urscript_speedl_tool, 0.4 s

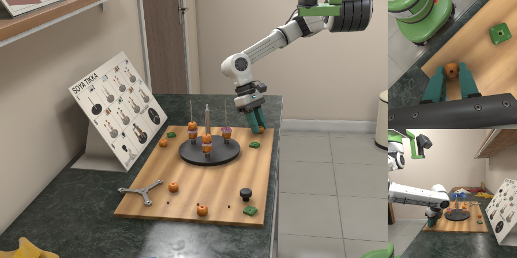R 182 643 1428, 28 92 -28, -71 0 -70, 27. Base. Camera 1494, -2 41 91, 100 6 0

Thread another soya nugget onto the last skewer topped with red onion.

speedl(in_tool([0.018, 0.002, -0.041, 0.00, 0.00, 0.00]), a=5)
rq_move(192)
set_base([0.000, 0.000, 0.000])
